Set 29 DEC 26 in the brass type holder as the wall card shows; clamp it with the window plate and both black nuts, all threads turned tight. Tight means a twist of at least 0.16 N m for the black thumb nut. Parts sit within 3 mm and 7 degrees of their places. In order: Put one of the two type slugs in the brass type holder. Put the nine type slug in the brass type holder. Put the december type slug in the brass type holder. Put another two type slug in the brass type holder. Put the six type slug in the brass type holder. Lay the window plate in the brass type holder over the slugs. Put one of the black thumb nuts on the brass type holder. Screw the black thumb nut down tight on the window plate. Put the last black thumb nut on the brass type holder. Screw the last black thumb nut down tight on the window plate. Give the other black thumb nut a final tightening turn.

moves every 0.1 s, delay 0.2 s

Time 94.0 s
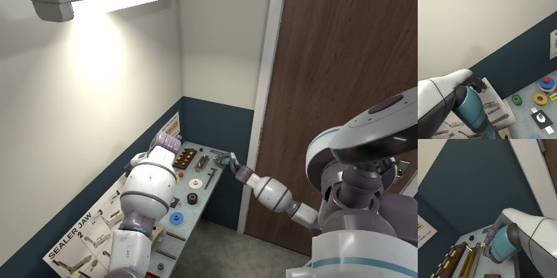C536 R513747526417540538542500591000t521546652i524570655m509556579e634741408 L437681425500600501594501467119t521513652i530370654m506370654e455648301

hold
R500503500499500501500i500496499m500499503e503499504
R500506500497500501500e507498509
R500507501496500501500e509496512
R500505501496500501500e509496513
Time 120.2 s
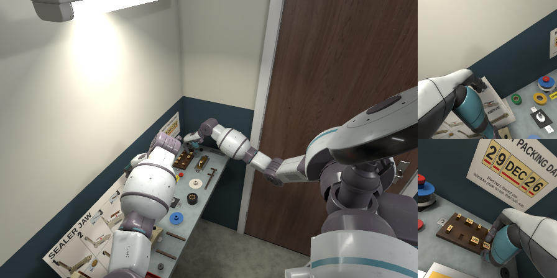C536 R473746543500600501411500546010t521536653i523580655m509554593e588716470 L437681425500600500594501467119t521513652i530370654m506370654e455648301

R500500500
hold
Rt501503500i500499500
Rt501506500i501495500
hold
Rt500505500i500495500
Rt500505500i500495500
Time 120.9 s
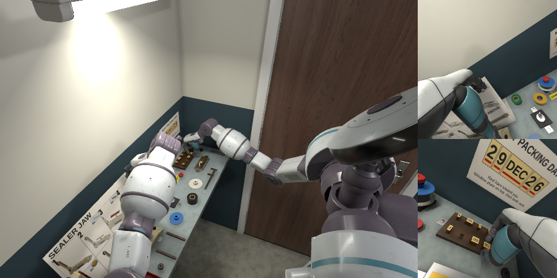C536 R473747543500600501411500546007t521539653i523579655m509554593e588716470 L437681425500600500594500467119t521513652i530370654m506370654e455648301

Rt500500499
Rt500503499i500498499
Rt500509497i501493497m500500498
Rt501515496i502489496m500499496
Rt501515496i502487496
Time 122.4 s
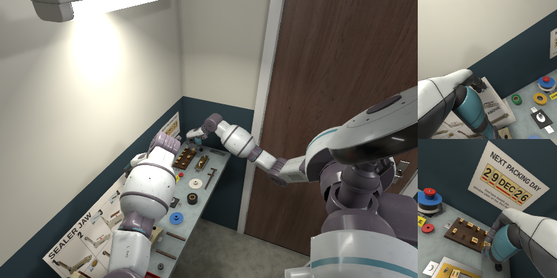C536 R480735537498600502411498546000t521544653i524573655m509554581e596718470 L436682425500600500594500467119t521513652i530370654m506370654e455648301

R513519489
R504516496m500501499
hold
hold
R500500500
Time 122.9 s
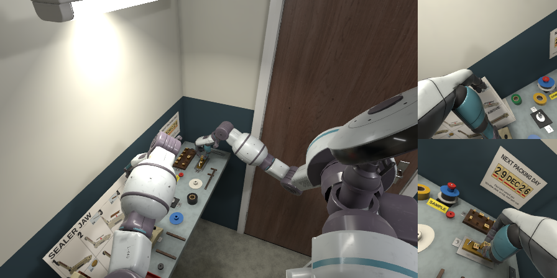C536 R491740526497600502411497546000t521544653i524573655m509555579e610724463 L437681425500600501594500467119t521513652i530370654m506370654e455648301

hold
R500500500
R500500500500501500500
R501500500500502501500
R501501499501503501500
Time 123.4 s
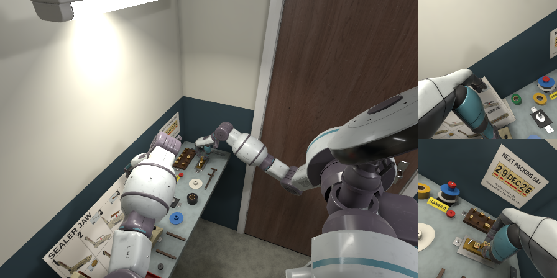C536 R491741526498600502411497546000t521544653i524573655m509556579e610724463 L437681425500600500594501467119t521513652i530370654m506370654e455648301

R501502499
R500504499e499503495
R500505500e499503496
R500505500
R500506500
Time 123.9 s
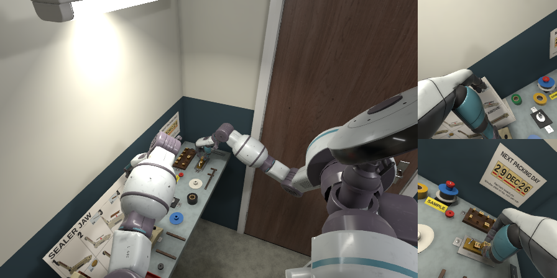C536 R492742526497600503413496548000t521544653i524573655m509556579e610725461 L437681425500600501594501467119t521513652i530370654m506370654e455648301

R499505500
R500504499
R500504499
R500504499
R500505499
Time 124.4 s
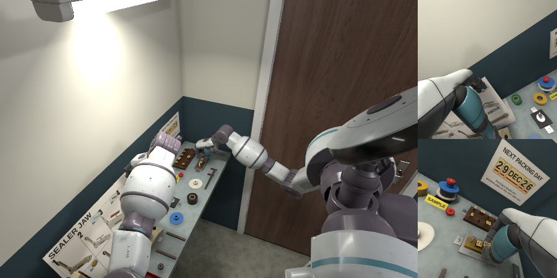C536 R492744526497600503413496548000t521544653i524573655m509556579e610726460 L437681425500600500594501467119t521513652i530370654m506370654e455648301

hold
hold
hold
Rt501506498i501493498
Rt500499500i500499500
Ri500501500
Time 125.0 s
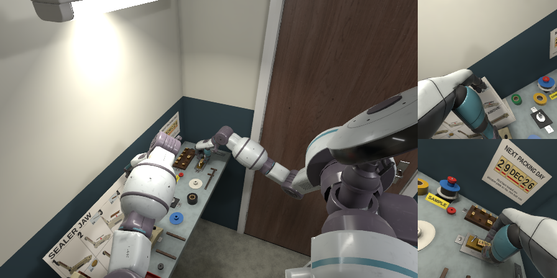C536 R491746526497600503413496548000t521545653i524573655m509556579e610726459 L437681425500600500594500467119t521513652i530370654m506370654e455648301

hold
Rt500499500i500501500
Ri500501500
Rt500494500i499505500m500500501
Rt500492500i499506499m500500502
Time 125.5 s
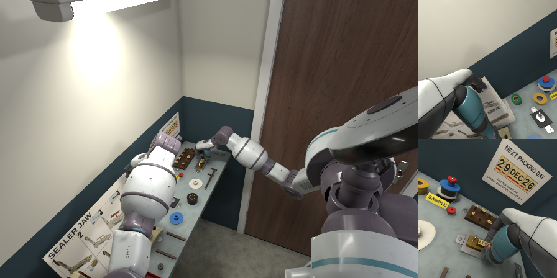C536 R492746526497600503413496548002t521543653i524575655m509556579e610726459 L437681425500600500594500467119t521513652i530370654m506370654e455648301

Rt500494500m500499509
Rt501498500i500501500m500499506
R500495500m500499509
R500486500m500500507
R497477501i500499500
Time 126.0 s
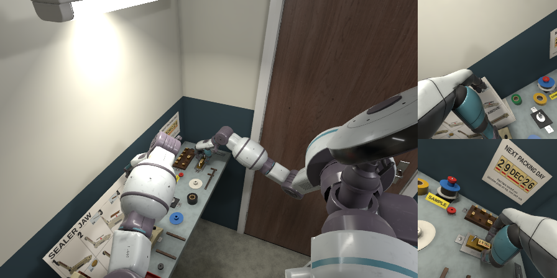C536 R492746526497600503413496548012t521536653i523582654m509554586e610726459 L437681425500600500594500467119t521513652i530370654m506370654e455648301

R493474503
R481478508
R466488514499499499500
R456496518499499498500
R452499519499499498500
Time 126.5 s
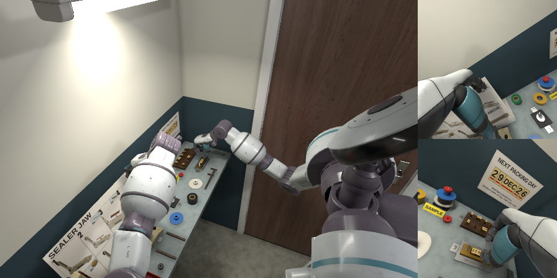C536 R488736527496600503413496548011t522536653i523580655m509554592e606723464 L437681425500600500594501467119t521513652i530370654m506370654e455648301

R453501518
R455503517500499500500e454483505
R465509513e464488501
R480515508
R493518502501500500500
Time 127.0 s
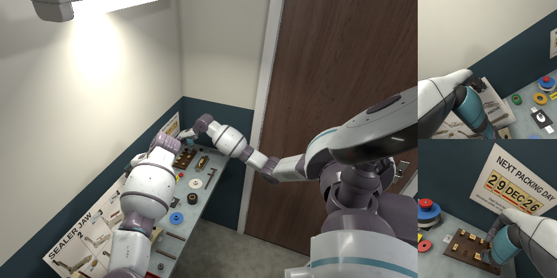C536 R464736537500600500412500547011t522536653i523580655m509554592e581713471 L437681425500600500594500467119t521513652i530370654m506370654e455648301

R499510500
R500502500
hold
hold
hold
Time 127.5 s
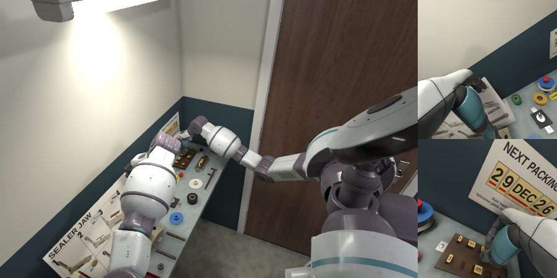C536 R459740539500600501411500546011t522536653i523580655m509554592e576712470 L437681425500600501594501467119t521513652i530370654m506370654e455648301

hold
R501506500
R501512500
R500514500
R500511500
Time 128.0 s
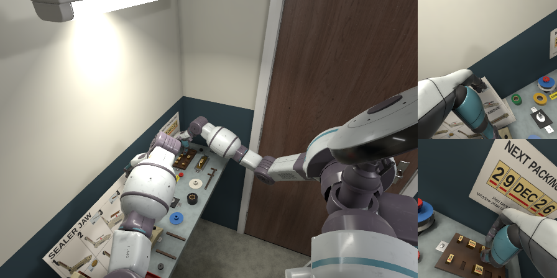C536 R459742539500600501411499546011t522536653i523580655m509554592e576713470 L437681425500600501594501467119t521513652i530370654m506370654e455648301

R500507500
R500504500
hold
hold
Rt499503500i500497500
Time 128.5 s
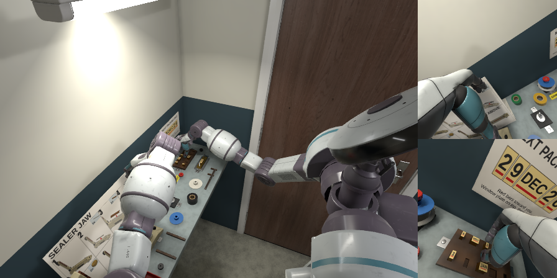C536 R459747539500600501411500546011t522536653i523580655m509554592e576714469 L437681425500600500594500467119t521513652i530370654m506370654e455648301

Rt500505500i501495500
hold
Rt500505500i500495500
Rt500504500i500495500
Rt500504500
Rt500502499
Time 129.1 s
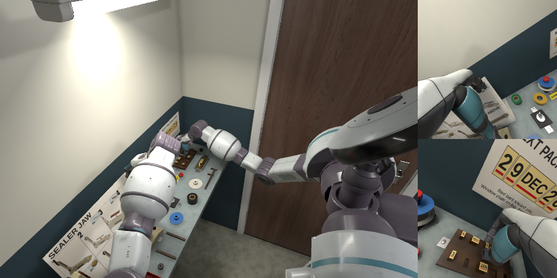C536 R459747539500600501411499546003t522541653i524575655m509554592e576714469 L437681425500600500594500467119t521513652i530370654m506370654e455648301

Rt500507497i501493497m500500498
R500501500t501512496i502487496m500499496
Rt501514496i502487495
R500495500m500500496
R500486500t502513496m500500496
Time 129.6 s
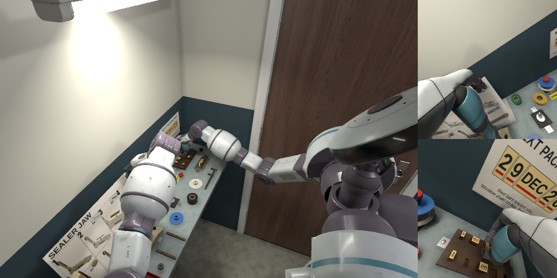C536 R459747539500600501411499546000t521543653i524572655m509554591e577714469 L437681425500600500594500467119t521513652i530370654m506370654e455648301

R501477500i502487496m500500496
R504474499m500500496
R515478496
R531486492m500500496
R543493489500499501500
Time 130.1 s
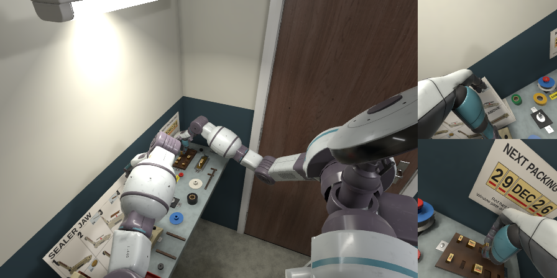C536 R459740539500600501411499546000t521544653i524573655m509554585e577712470 L437681425500600501594501467119t521513652i530370654m506370654e455648301

R550497487
R551500486499500501500m500501498e547516490
R550504486
R540510489499500500500
R523516494
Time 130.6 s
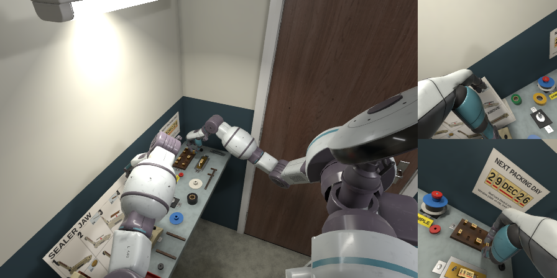C536 R481734533498600502411497546000t521544653i524572655m509554580e598719468 L437681425500600501594501467119t521513652i530370654m506370654e455648301

R509517498
R503511500
R501504500500500499500
R500501499
hold
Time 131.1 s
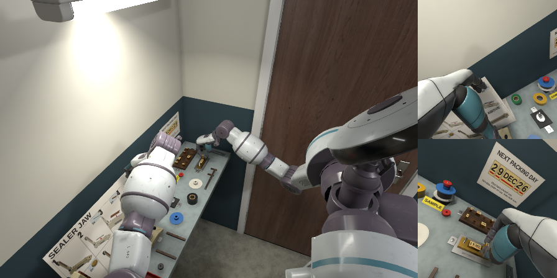C536 R493740530497600501411497546000t521544653i524572655m509555579e610723464 L437681425500600501594501467119t521513652i530370654m506370654e455648301

hold
hold
R500501500500501501500
R500501499502502501500
R501501499502502501500
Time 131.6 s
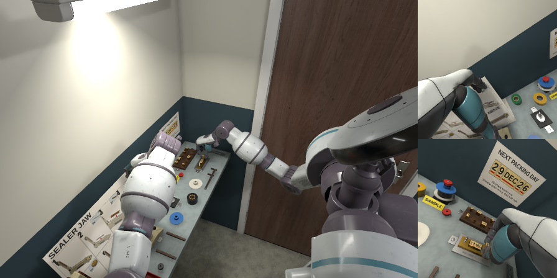C536 R493741530498600502411497546000t521544653i524572655m509555579e610723464 L437681425500600500594501467119t521513652i530370654m506370654e455648301

R500502499
R500504500
R499506499
R500506499
R500505500
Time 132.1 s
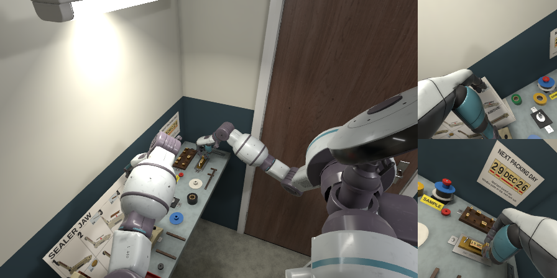C536 R493742529496600503412495548000t521544653i524572655m509555579e610724462 L437681425500600501594501467119t521513652i530370654m506370654e455648301

R500504500
R500504499
R500505499
R500505500
R500504500
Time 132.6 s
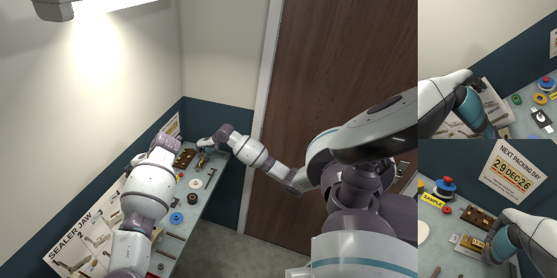C536 R493744529497600503412495548000t521544653i524572655m509555579e611725461 L437681425500600500594501467119t521513652i530370654m506370654e455648301

hold
hold
hold
Rt501506498i501493498
Rt500499500i500499500
Ri500501500
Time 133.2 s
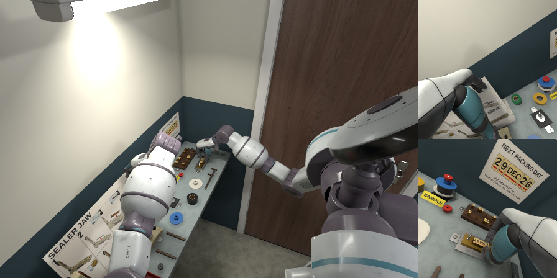C536 R493746529496600503412495548000t521543653i524573655m509555579e611725461 L437681425500600500594500467119t521513652i530370654m506370654e455648301

hold
Rt500499500i500501500
Ri500501500
Rt500495500i499505500m500500501
Rt500495500i499505499m500499506
Rm500499505
Ri500502500m500500509
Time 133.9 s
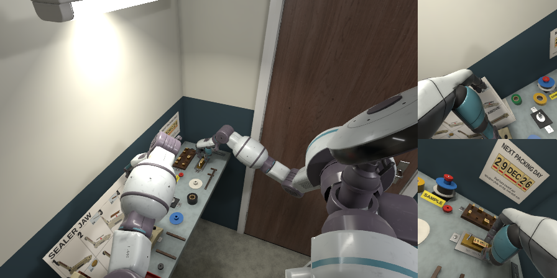C536 R493746529496600503412495548005t521540653i524576655m509555579e611725461 L437681425500600500594500467119t521513652i530370654m506370654e455648301

R500495500
R500485500m499500506
R495476499
R487472498m500500503
R473478496
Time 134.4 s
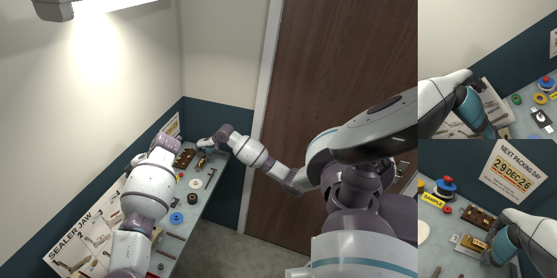C536 R493743529496600503412495548010t521537653i523580655m509554590e611725461 L437681425500600500594500467119t521513652i530370654m506370654e455648301

R458490493499499499500
R447498491499499498500e451494502
R444499491499499498500
R445500490499499499500
R447502491499499499500
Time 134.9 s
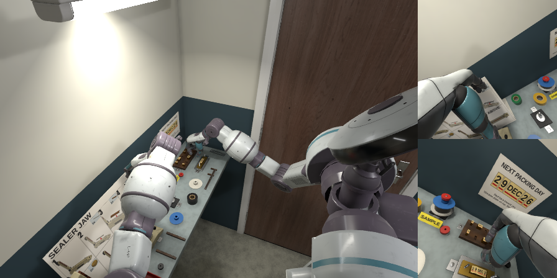C536 R479735527497600502412497547010t521537653i523580655m509554593e595721465 L437681425500600500594501467119t521513652i530370654m506370654e455648301

R458508493
R476516496
R491518498
R498511499
hold
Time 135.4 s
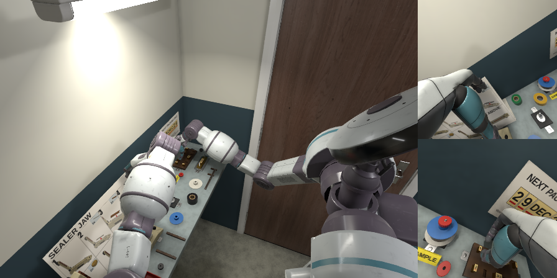C536 R453738522501600500411500546010t521537653i523580655m509554593e574716464 L437681425500600500594500467119t521513652i530370654m506370654e455648301

hold
hold
hold
hold
R500506500
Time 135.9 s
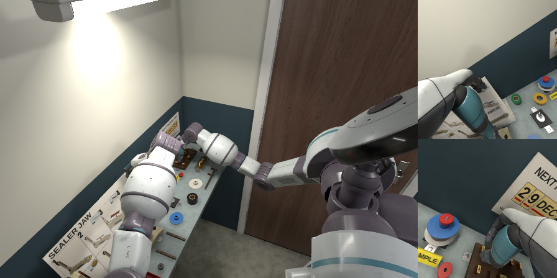C536 R452741522500600501411499546010t521537653i523580655m509554593e574717463 L437681425500600500594501467119t521513652i530370654m506370654e455648301

R501512500
R501514500
R500511501
R500507500
R500505500
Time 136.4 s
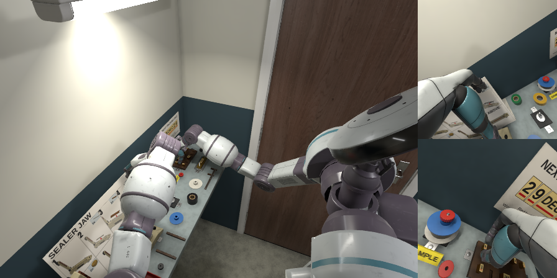C536 R452744522500600501411499546010t521537653i523580655m509554593e574718463 L437681425500600500594500467119t521513652i530370654m506370654e455648301

hold
hold
Ri500498500
Rt500504500i500495500
hold
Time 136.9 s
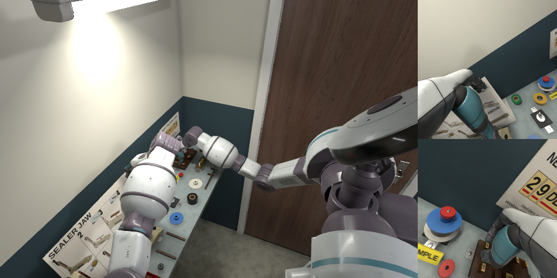C536 R452747522500600501411499546010t521536653i523580655m509554593e575718462 L437681425500600500594501467119t521513652i530370654m506370654e455648301

Ri501495500
Rt501503500i501495500
Rt500503500i500495500
Rt500503500i500495500
Rt500501500i500497499
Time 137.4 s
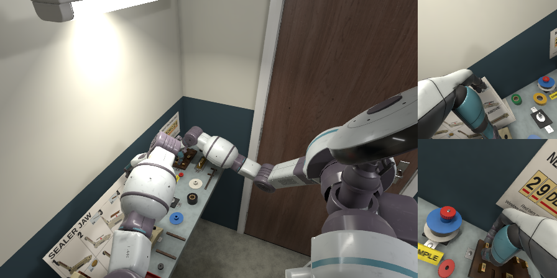C536 R452747522500600501411499546003t521540653i524574655m509554593e575718462 L437681425500600500594500467119t521513652i530370654m506370654e455648301

Rt501507498i501492497m500500497
Rt501512496i502487495m500499496
R500499500t501513496i502487495
R500491500t501514496i502486495m500500496
R500482500t502513496m500500496
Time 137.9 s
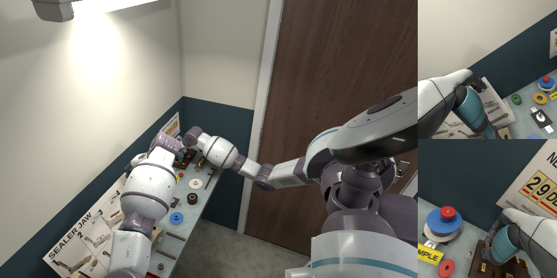C536 R452747522500600501411499546000t521542653i524571655m509554590e575718462 L437681425500600500594500467119t521513652i530370654m506370654e455648301

R502476500m500500496
R506477501m500500496
R519481504
R533487508m500500496
R544494510500500500500
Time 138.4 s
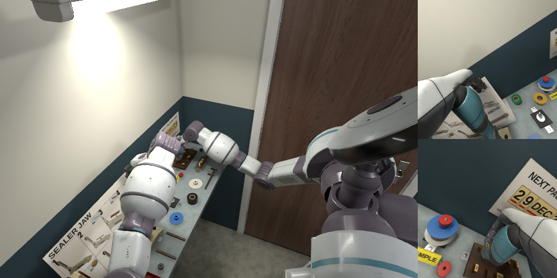C536 R453738523500600501411499546000t521542653i524571655m509554584e575717464 L437681425500600501594500467119t521513652i530370654m506370654e455648301

R548497511m500501497
R549500511500500501500e541507501
R549501512e541506499
R548503511m500501499e540504499
R544506510e537503499
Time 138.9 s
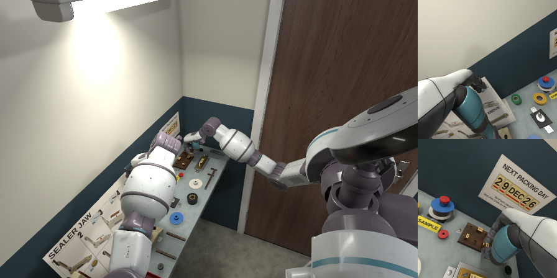C536 R475734527498600502411498546000t521542653i524571655m509555580e593720467 L437681425500600501594501467119t521513652i530370654m506370654e455648301

R529513507
R513517504
R503512501
R500506500
hold
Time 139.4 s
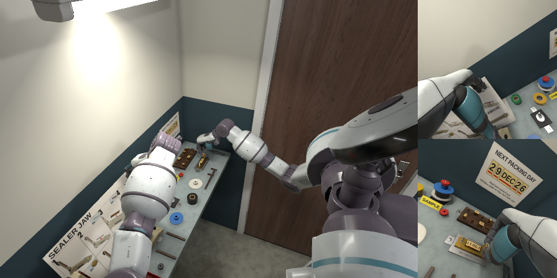C536 R493740532498600502411497546001t521542653i524571655m509556579e609722465 L437681425500600501594501467119t521513652i530370654m506370654e455648301

hold
hold
R500501500500501499500
R498501500501503497500
R498502500501503497500
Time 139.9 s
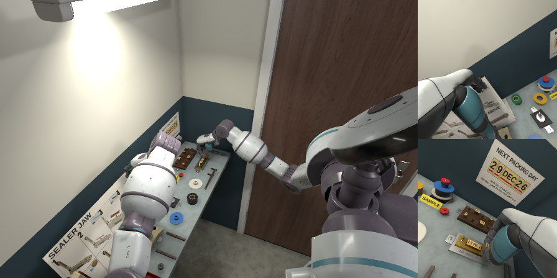C536 R493741532499600502411498546001t521542653i524571655m509556579e609722465 L437681425500600500594501467119t521513652i530370654m506370654e455648301

R498503500
R499505500
R500505499
R500505499
R500506499
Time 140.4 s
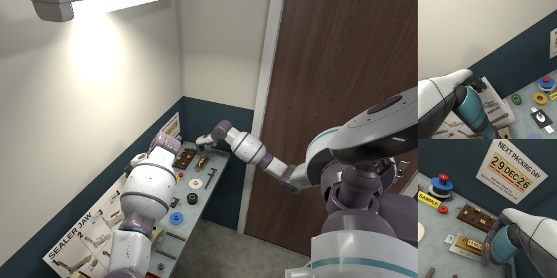C536 R493742532502600502413500549001t521542653i524571655m509556579e608722465 L437681425500600500594500467119t521513652i530370654m506370654e455648301

R499506499
R500505500
R500504500
R500504500
hold
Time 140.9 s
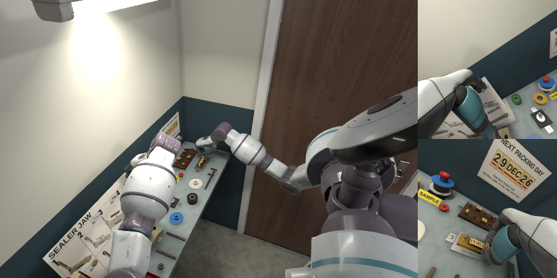C536 R493745531502600503413500549001t521542653i524571655m509556579e608723464 L437681425500600500594500467119t521513652i530370654m506370654e455648301

R500501500
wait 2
Rt501507498i501493498
Rt501500500i500499500
Rt500499500i500501500
hold
Rt500499500i500501500
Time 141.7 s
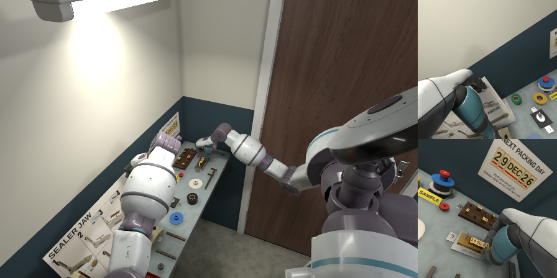C536 R493746531502600503413500549002t521541653i524572655m509556579e608723463 L437681425500600500594500467119t521513652i530370654m506370654e455648301

Ri500501500
Rt500496500i499504500
Ri499505499
Rm500500501
Rt501500500i499503500m500498505
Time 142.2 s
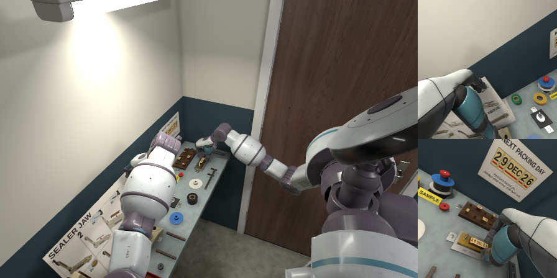C536 R493746531502600503413500549007t521538653i524575655m509556579e608723463 L437681425500600500594500467119t521513652i530370654m506370654e455648301

R500495500m500499504
R500485500m500499509
R503476503m500501506
R509473507501500499500m500500504
R518479515504499497500m499500503
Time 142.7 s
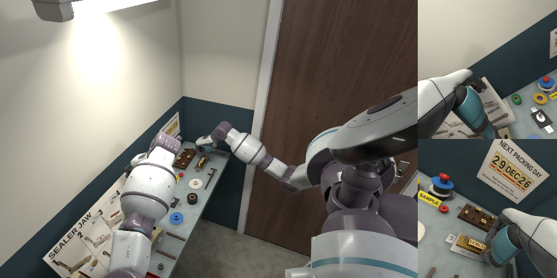C536 R493742531501600503413500549009t522537653i523579655m509554586e608723464 L437681425500600500594501467119t521513652i530370654m506370654e455648301

R529489526507498496500m499500503
R537498532509498495500
R540501534510498494500m500500503
R534506530509498495500e525493505
R523515521506498497500e517499498
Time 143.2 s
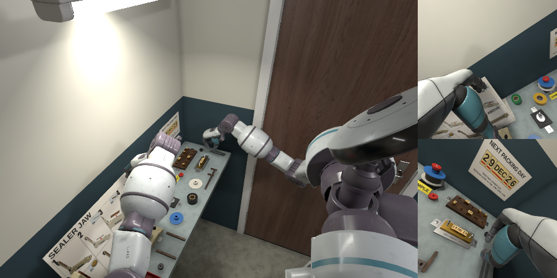C536 R507735544508599514412500547009t522537653i523579655m508554591e616717471 L437681425500600501594500467119t521513652i530370654m506370654e455648301

R513522511503499498500
R505522504
R500517500
R500510500
hold
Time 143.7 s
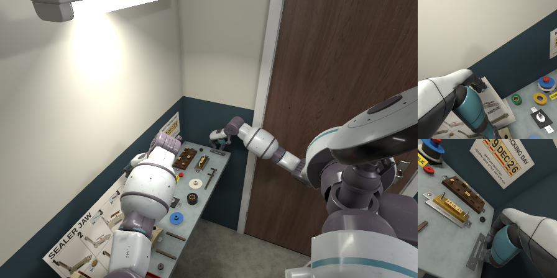C536 R516743552512597521411501545009t522537653i523579655m508554593e625716470 L437681425500600501594501467119t521513652i530370654m506370654e455648301

hold
hold
hold
R500505500
R500509500
R500510500
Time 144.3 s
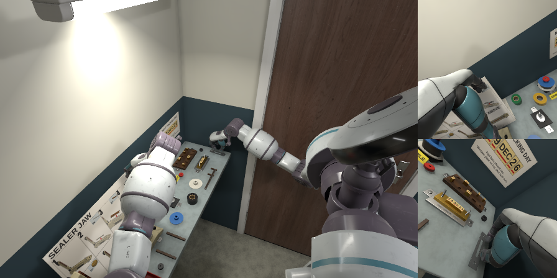C536 R516745552511597522411501545009t522537653i523579655m508554593e625717470 L437681425500600500594500467119t521513652i530370654m506370654e455648301

R500507501501500500500
R500505500
hold
R500500500
hold
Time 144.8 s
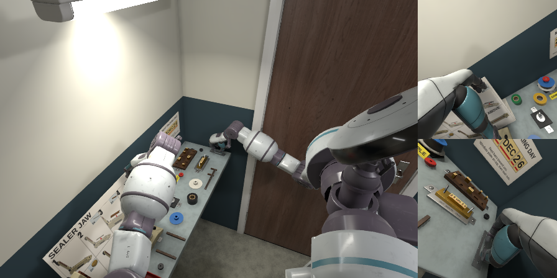C536 R516749552512597522411500545009t522537653i523579655m508554593e625718468 L437681425500600500594501467119t521513652i530370654m506370654e455648301

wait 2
R500501500
R500502500
R500504500
R500504500
R500500500
hold
